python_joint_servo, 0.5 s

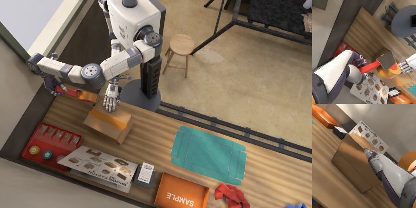R joints -4 0 -55 100 -15 -40 13, 345 183 944, 25 26 -93, 64 67 36, 29, tips 55 104 75, 27 143 97, 4 154 102, -17 145 98, -40 123 85. L joints 89 0 -97 59 82 -101 -8, 565 45 1168, -23 80 -55, -32 48 82, 18, tips 14 -30 124, 24 -64 126, 5 -63 126, -12 -51 120, -27 -56 109. Torso joints 907. Base. Camera 510 734 2241, -28 -26 -92, -79 61 6
right.servo_j([-0.077, -0.003, -0.959, 1.739, -0.256, -0.698, 0.220])
right.gripper.move(0.029)
right.move_thumb(0.055, 0.104, 0.075)
right.move_index(0.027, 0.143, 0.097)
right.move_middle(0.004, 0.154, 0.102)
right.move_ring(-0.017, 0.145, 0.098)
right.move_little(-0.040, 0.123, 0.085)
left.servo_j([1.557, 0.007, -1.702, 1.033, 1.437, -1.755, -0.147])
left.gripper.move(0.018)
left.move_thumb(0.014, -0.030, 0.124)
left.move_index(0.024, -0.064, 0.126)
left.move_middle(0.005, -0.063, 0.126)
left.move_ring(-0.012, -0.051, 0.120)
left.move_little(-0.027, -0.056, 0.109)
torso.move(0.907)
base.move(0.000, 0.000, 0.000)

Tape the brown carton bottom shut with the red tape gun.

right.servo_j([-0.061, -0.012, -0.959, 1.716, -0.233, -0.746, 0.213])
right.gripper.move(0.015)
right.move_index(0.026, 0.137, 0.104)
right.move_middle(0.003, 0.144, 0.111)
right.move_ring(-0.018, 0.141, 0.101)
left.servo_j([1.581, -0.053, -1.691, 0.975, 1.426, -1.760, -0.235])
left.gripper.move(0.003)
left.move_thumb(0.010, -0.068, 0.105)
left.move_index(0.020, -0.038, 0.115)
left.move_middle(0.005, -0.048, 0.120)
left.move_ring(-0.012, -0.048, 0.118)
